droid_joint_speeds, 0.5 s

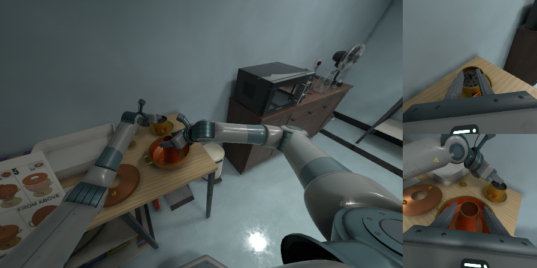R joints 63 39 -73 121 -145 58 47, 663 -38 144, 64 51 -57, 62 -78 0, 80. L joints 54 5 -36 66 -153 50 6, 925 -5 125, 77 -39 -50, -45 -89 0, 38. Torso joints 662. Base. Camera 136 -29 615, 71 -25 -66, -33 -94 0

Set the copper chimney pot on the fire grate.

[0.00, 0.00, 0.00, -0.01, 0.00, -0.01, -0.01, 0.69, 0.00, 0.00, 0.00, 0.00, 0.00, 0.00, 0.00, 0.70, 0.000, 0.000, 0.000, 0.000]
